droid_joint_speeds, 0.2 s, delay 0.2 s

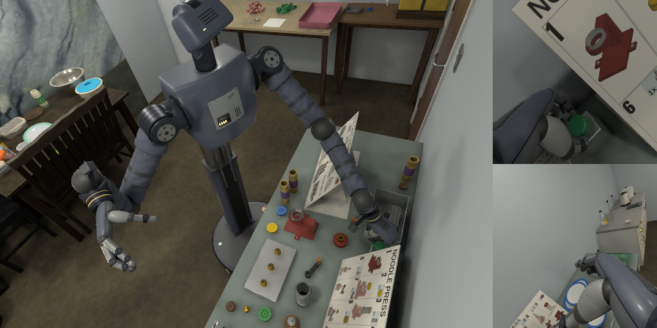R joints -4 41 62 136 68 -87 74, 400 -438 1384, 70 56 -44, 63 -77 1, 96, tips 15 -12 123, 21 106 124, 4 106 125, -13 107 122, -28 104 102. L joints 42 15 -48 50 13 -49 48, 681 200 897, 0 -1 -100, -98 -21 0, 25, tips 17 -19 124, 15 -76 126, 6 -44 67, -10 -40 60, -22 -40 54. Torso joints 908. Base. Camera 850 -358 1963, -59 31 -74, 60 78 -15

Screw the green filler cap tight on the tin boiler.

[0.00, 0.01, 0.01, 0.04, 0.00, -0.02, 0.04, 0.00, 0.000, 0.000, 0.000, 0.000, 0.000, 0.000, 0.000, 0.000, 0.000, 0.000, 0.000, 0.000, 0.000, 0.000, 0.000, 0.18, -0.29, 0.12, -0.48, -0.28, -0.31, 0.70, 0.81, -0.002, -0.021, 0.000, 0.000, 0.024, 0.000, 0.000, 0.000, 0.009, 0.000, 0.000, 0.011, 0.000, 0.000, 0.006, 0.000, 0.000, 0.000, 0.00]
